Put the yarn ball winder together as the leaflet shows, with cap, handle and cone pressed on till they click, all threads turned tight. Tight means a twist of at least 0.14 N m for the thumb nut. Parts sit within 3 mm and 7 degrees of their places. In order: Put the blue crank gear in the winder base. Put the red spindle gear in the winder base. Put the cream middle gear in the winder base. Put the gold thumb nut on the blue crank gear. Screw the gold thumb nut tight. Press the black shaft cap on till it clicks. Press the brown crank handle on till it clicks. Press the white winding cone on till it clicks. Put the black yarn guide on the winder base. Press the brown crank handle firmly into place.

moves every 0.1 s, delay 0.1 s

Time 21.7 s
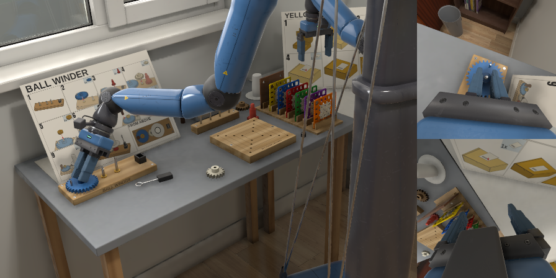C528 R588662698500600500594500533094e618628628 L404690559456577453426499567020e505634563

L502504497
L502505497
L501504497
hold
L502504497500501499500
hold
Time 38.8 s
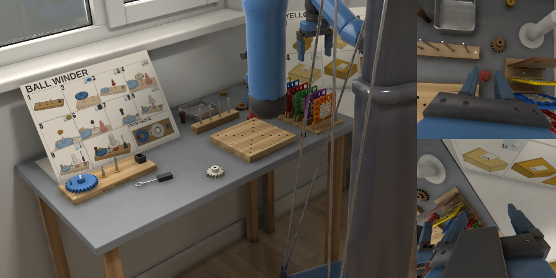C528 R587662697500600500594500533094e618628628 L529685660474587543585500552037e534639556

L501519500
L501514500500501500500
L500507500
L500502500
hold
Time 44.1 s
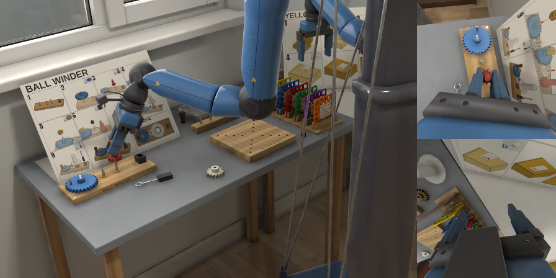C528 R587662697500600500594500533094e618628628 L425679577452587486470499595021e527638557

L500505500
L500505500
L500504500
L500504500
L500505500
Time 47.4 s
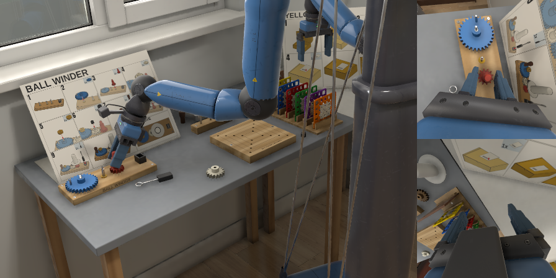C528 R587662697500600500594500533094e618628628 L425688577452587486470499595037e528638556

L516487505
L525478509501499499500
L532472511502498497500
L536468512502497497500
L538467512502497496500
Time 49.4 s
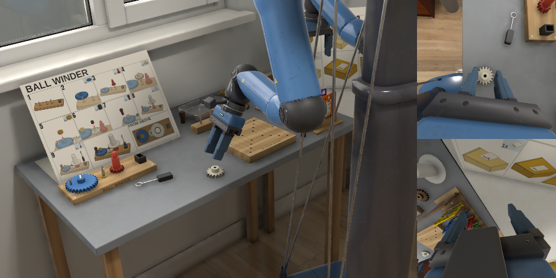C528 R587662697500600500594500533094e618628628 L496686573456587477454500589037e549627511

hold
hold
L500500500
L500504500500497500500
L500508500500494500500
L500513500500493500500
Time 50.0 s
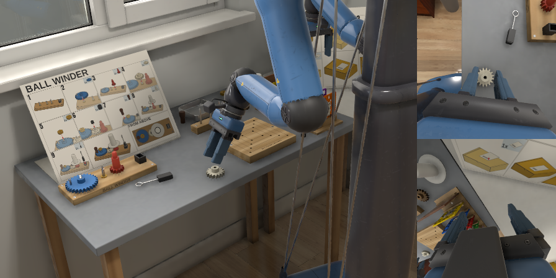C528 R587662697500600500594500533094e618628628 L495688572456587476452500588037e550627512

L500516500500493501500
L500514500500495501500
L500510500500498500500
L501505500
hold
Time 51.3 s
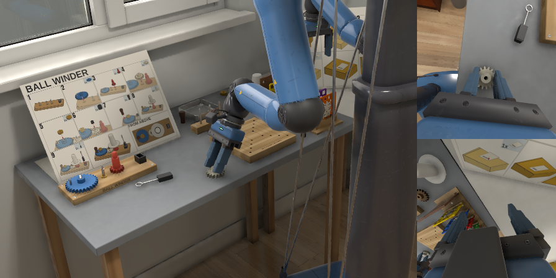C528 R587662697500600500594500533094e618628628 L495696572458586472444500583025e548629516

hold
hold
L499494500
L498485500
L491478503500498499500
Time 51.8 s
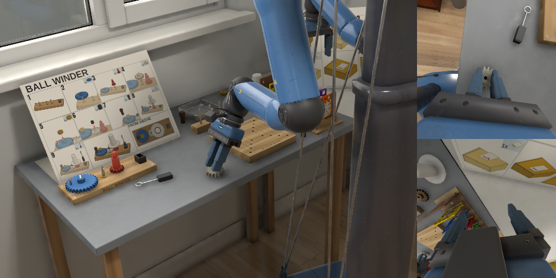C528 R587662697500600500594500533094e618628628 L495694572458586472444500583021e548629516

L477473508501497499500
L466471511501496498500
L461470512500495498500
L458471510500496499500
L455474506501497500500
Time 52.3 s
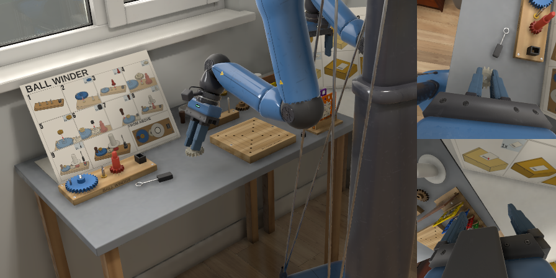C528 R587662697500600500594500533094e618628628 L479678578463588470438501578021e551634530

L452478500501498500500
L450483495
L449487490
L449490487500501501500
L449493486
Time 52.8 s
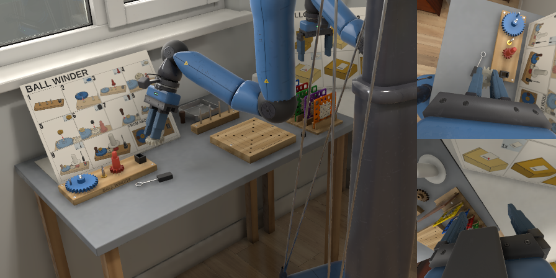C528 R587662697500600500594500533094e618628628 L452668576465589471436500577021e539638550

L449495486499502502500
L448499488498503503500
L448504491498504503500
L456514494499505502500
L469526497499504502500
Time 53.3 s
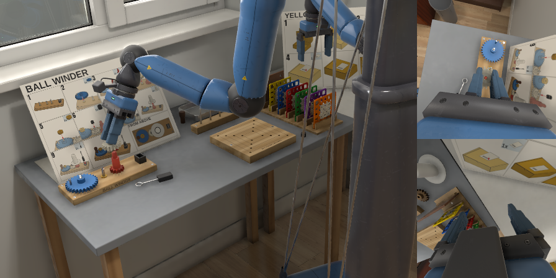C528 R587662697500600500594500533094e618628628 L423668570461587471440500580021e520638559

L482530500499503502500
L494526501
L500517501
hold
hold
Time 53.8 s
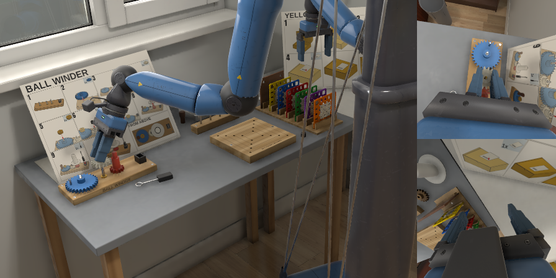C528 R587662697500600500594500533094e618628628 L416680570458586471443500582021e516637560

hold
hold
L501501500
L501503500500501499500
L501504501
L500503501500501500500
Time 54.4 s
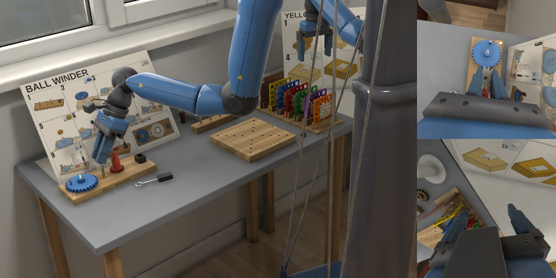C528 R587662697500600500594500533094e618628628 L417682570459587472444500583021e516637560

L500503500
L500504499
L500504500
L500504500
L500503500
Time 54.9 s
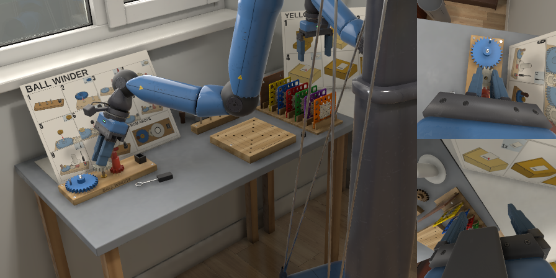C528 R587662697500600500594500533094e618628628 L417684570458587472445500583021e517637560

L500503500
L500503500
L501503500
L501505500
L501506500
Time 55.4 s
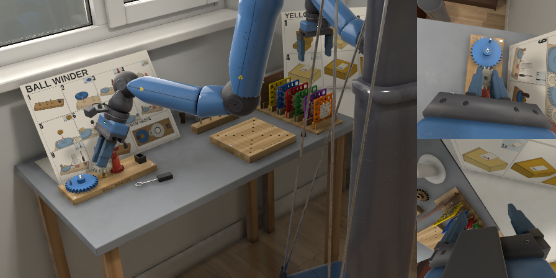C528 R587662697500600500594500533094e618628628 L417684570458586472445500583021e517637560

L500500500500500500500
hold
hold
hold
hold
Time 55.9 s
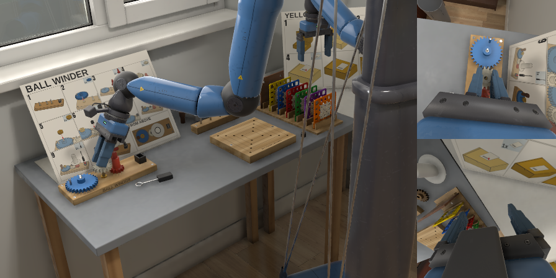C528 R587662697500600500594500533094e618628628 L417684570458586472445500583021e517637560

hold
L500501500501500499500
L500502500
L501503500
hold
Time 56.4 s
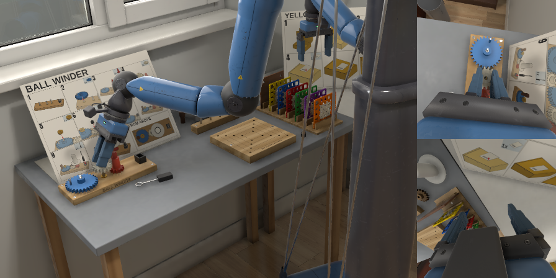C528 R587662697500600500594500533094e618628628 L417684570458587472445500583021e517637560

hold
hold
L501504499
hold
L500504500
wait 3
L500504501
L501504501
L502503500
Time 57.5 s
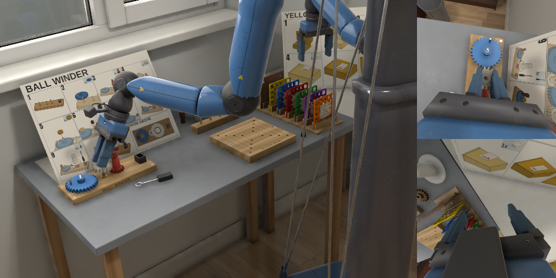C528 R587662697500600500594500533094e618628628 L417684570458586472445500583021e517637560

hold
L501504499
L501504498
L501504497
L500504497
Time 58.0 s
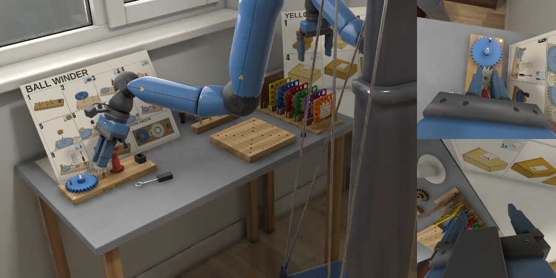C528 R588662697500600500594500533094e618628628 L417684570458586473445499583021e517637560

L499504498
L498504498
L497504498
L499501499
L500500500
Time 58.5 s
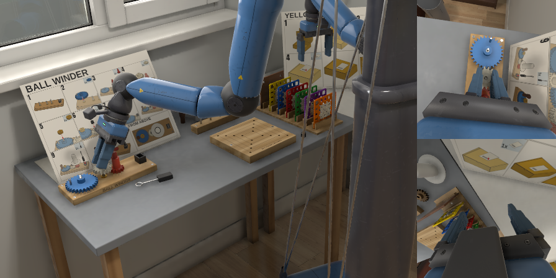C528 R587662697500600500594500533094e618628628 L417686570459587473445500583021e517637560

L500502500
L500504499500500500500
L500504499
L500504500
L500504500500500499500
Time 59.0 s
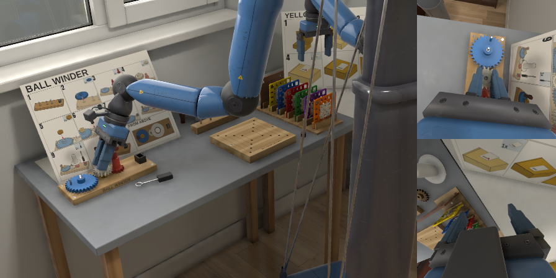C528 R587662697500600500594500533094e618628628 L417687570459587473445500583021e517637560

L500504500
L500504500
L501504500
L501504500
L500504500
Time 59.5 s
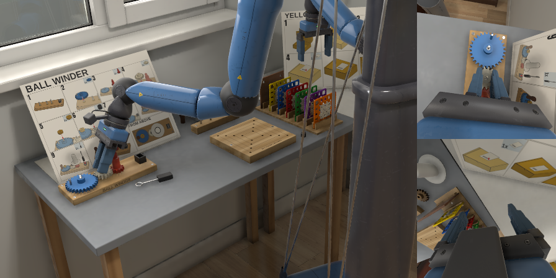C528 R587662697500600500594500533094e618628628 L417689570459587473445500583021e516637560

L500504499
L500505499
L500506500
hold
hold
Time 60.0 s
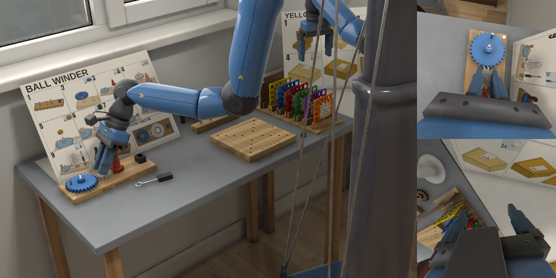C528 R588662697500600500594500533094e618628628 L417690570459587473445500583021e516637560

L500506499
hold
L500505499500500500500
L499501500
hold
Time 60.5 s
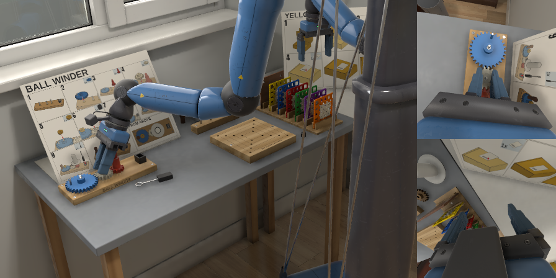C528 R588662697500600500594500533094e618628628 L417690570458587472444500583021e516637560

hold
hold
hold
L499501500500500500522
hold
hold
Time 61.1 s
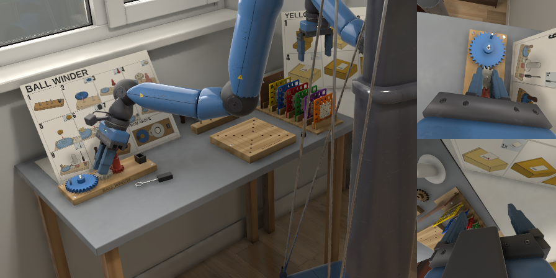C528 R587662697500600500594500533094e618628628 L417690570459587473444500583021e516637560

hold
hold
hold
hold
L504495502
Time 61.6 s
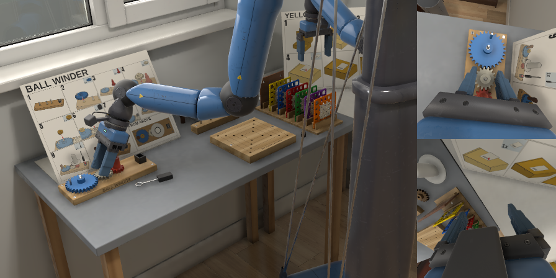C528 R587662697500600500594500533094e618628628 L416691570459587473444500583043e516637560

L510489506
L517482512500503500500
L523475518500508500500
L528473523500512500500
L530474528500515501500
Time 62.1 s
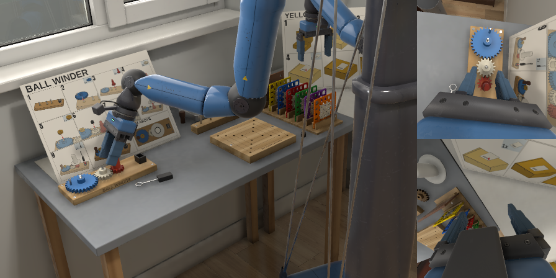C528 R587662697500600500594500533094e618628628 L423683575457587475449500586043e522638559

L529479532500517501500
L528485536500518501500
L527491539501518501500
L527494540501519501500
L526496541500519501500
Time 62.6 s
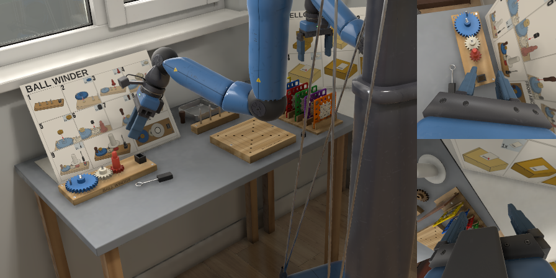C528 R587662697500600500594500533094e618628628 L440672593449586490479499598043e534639554

L526498542500518501500
L527499544501518501500
L528500546501518501500
L528501547501518501500
L527502548501517501500
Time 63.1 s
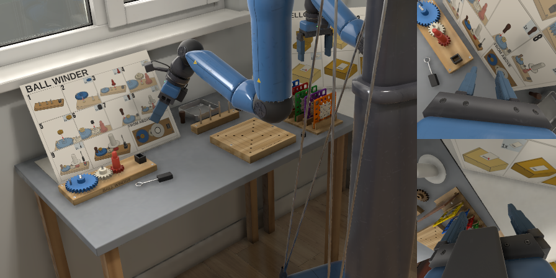C528 R587662697500600500594500533094e618628628 L456671616447584508513499599043e536639550

L527504548501517501500
L526505548501516501500
L526506549501515501500
L526507549502515501500
L526508548502514501500
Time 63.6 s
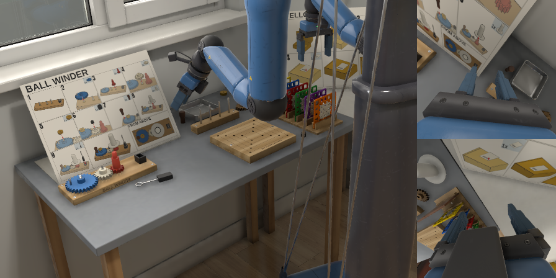C528 R587662697500600500594500533094e618628628 L471673641449583524542499591043e533639555

L526507549501514501500
L526507549501514501500
L526507548502514501500
L526507548502514501500
L526507548501514502500
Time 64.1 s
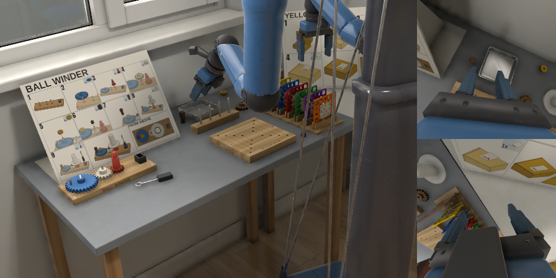C528 R587662697500600500594500533094e618628628 L486677667455581539564499577043e530638567

L526507548502514502500
L526507548502514501500
L526508548502514501500
L525509548502513502500
L521511545501511501500
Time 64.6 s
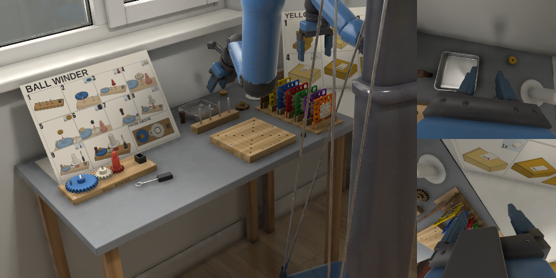C528 R587662697500600500594500533094e618628628 L500682693464578551582500558043e530634584

L516513541501510501500
L509513532501506500500
L503512521501503500500
L500508512
hold
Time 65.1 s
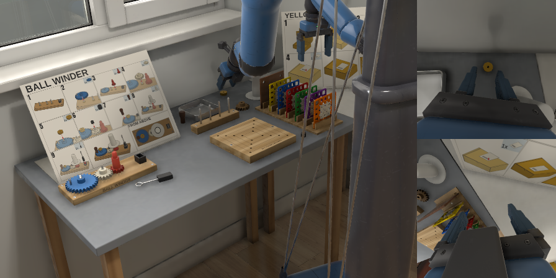C528 R587662697500600500594500533094e618628628 L508689712470577557589501546043e530626601

hold
hold
L500500501
L498505504500497500500
R500500500 L496510508500494500500
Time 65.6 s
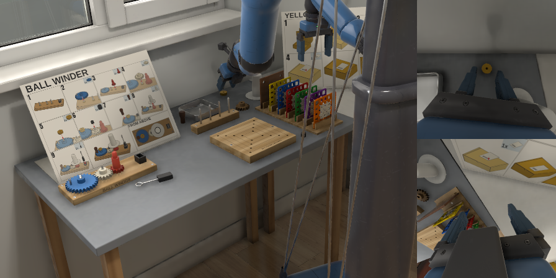C528 R587662697500600500594500533094e618628628 L508689714471577557589500545043e530625603

L495514510500494500500
L495515511500495500500
L495512509500497500500
L496508507
hold
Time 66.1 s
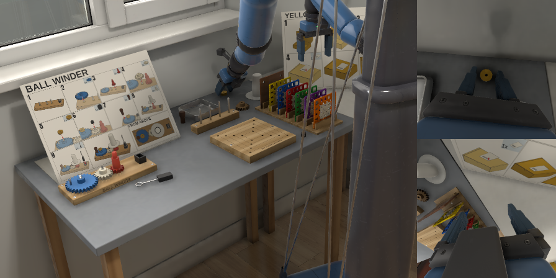C528 R587662697500600500594500533094e618628628 L506696719466577554585500553043e530614616

hold
L500500499
hold
hold
L500500500500500499460
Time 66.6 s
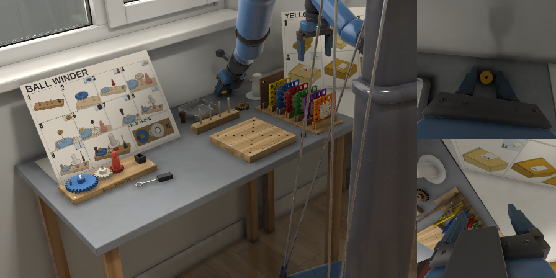C528 R587662697500600500594500533094e618628628 L505698720466577554585500553043e529610620

L500500500500500499460
L500500500500500500460
hold
L501499500500500500460
hold
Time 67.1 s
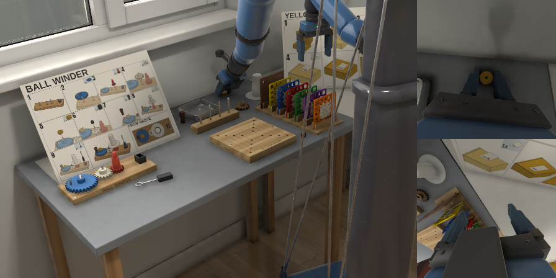C528 R587662697500600500594500533094e618628628 L505698720466577554585500553026e529610620

L500499499
L500494494
L501489488
L503485482
L503480477
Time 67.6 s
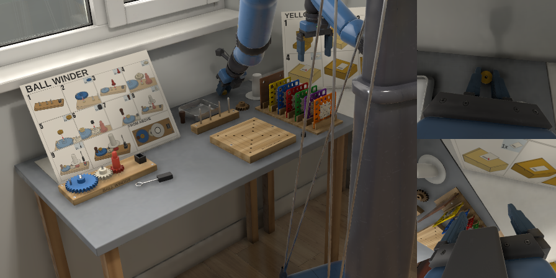C528 R587662698500600500594500533094e618628628 L505695717466577554585500553025e530617612

L500478471501499500500
L491480464500496500500
L482482458500493501500
L476484456500491501500
L474486455500491500500
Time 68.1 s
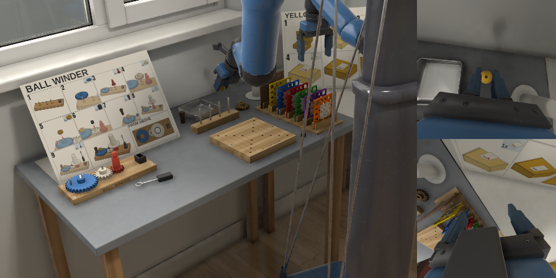C528 R587662697500600500594500533094e618628628 L502684700463577553582499558025e530631589

L473487455500491500500
L472488455500490501500
L472488455500490501500
L472488455499490500500
L472488455499490500500
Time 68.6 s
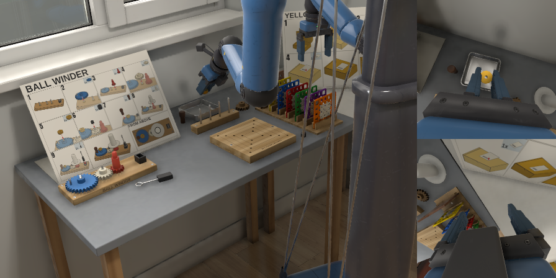C528 R587662697500600500594500533094e618628628 L487677675455576546571499571025e530637570

L473488455500490501500
L473488455500490501500
L472488455500490501500
L472488455499490500500
L473488455499489500500
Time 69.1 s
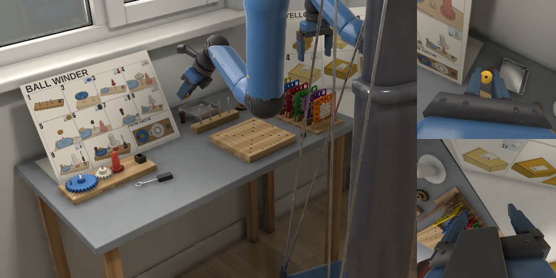C528 R587662697500600500594500533094e618628628 L471670651447576537557499582025e532639556

L473489455500489501500
L472490454500489501500
L472492453499488500500
L472495453499487500500
L471496454500486501500
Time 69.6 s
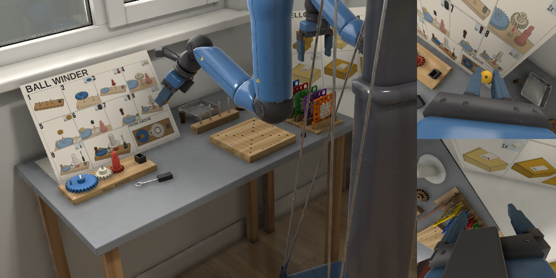C528 R587662697500600500594500533094e618628628 L456664626442577526540499592025e537638549

L471497454500485501500
L471500453499484500500
L471501452499483500500
L471501452499483501500
L472502453499483501500
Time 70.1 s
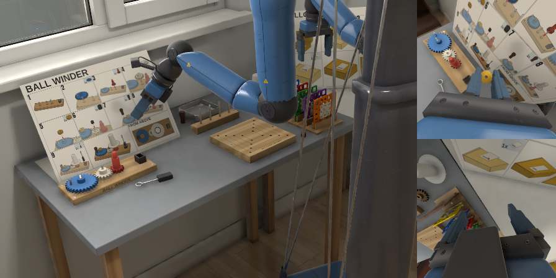C528 R587662697500600500594500533094e618628628 L440663601437577509513499599025e539638550

L472502453500483500500
L471503453500483500500
L470507455499484500500
L468512458499486500500
L467518463500489501500
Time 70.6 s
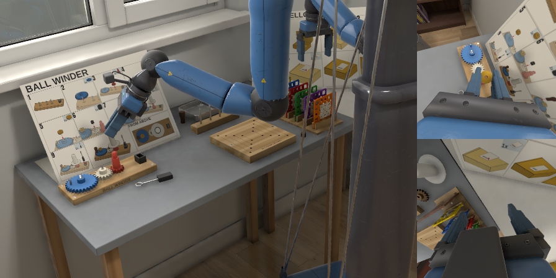C528 R587662697500600500594500533094e618628628 L424665576437577489482500598025e533639554

L467523468500491501500
L470527477499494500500
L474527485499497500500
L481522491
L488515495
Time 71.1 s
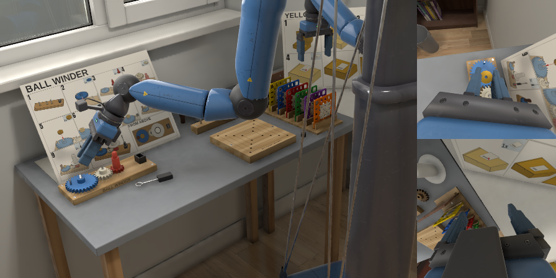C528 R587662697500600500594500533094e618628628 L407678562439577480469500595025e521638557

L494507498
hold
hold
hold
L500501500
L500502499
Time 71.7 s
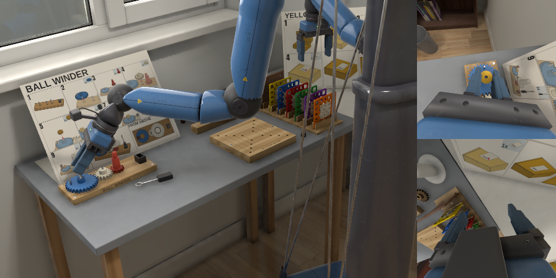C528 R587662697500600500594500533094e618628628 L404682560439577480469500595025e518637557

L500503499
L501504500
L500505500
L500505500
L500504500
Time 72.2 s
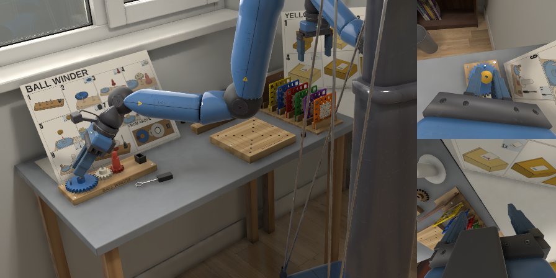C528 R587662697500600500594500533094e618628628 L404684560439577480469500595025e518637557

L500503500
hold
L500500500
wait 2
L500500500501500500512
hold
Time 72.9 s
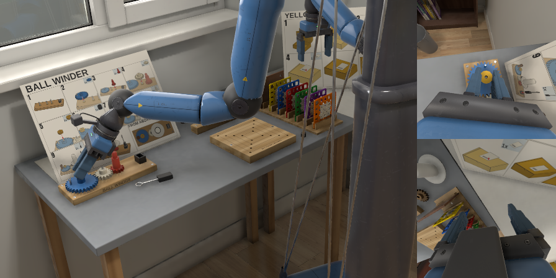C528 R587662697500600500594500533094e618628628 L404686560439577480469500595025e518637557

hold
hold
L500500500
hold
L500498500
L500490500501499500500
